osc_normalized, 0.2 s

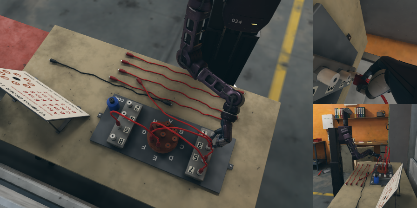R 503 -16 109, 52 -66 -54, 77 64 -4, 5, tips 13 27 104, 13 50 105, 5 38 53, -9 36 47, -18 35 43. Base. Camera 854 -160 1178, -40 -10 -91, -22 98 -1

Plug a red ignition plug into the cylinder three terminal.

[-0.001, 0.001, -0.035, -0.008, 0.009, -0.007, 1.00, 0.000, 0.000, 0.000, 0.000, 0.000, 0.000, 0.000, 0.000, 0.000, 0.000, 0.000, 0.000, 0.000, 0.000, 0.000, 0.000, 0.000, 0.000]
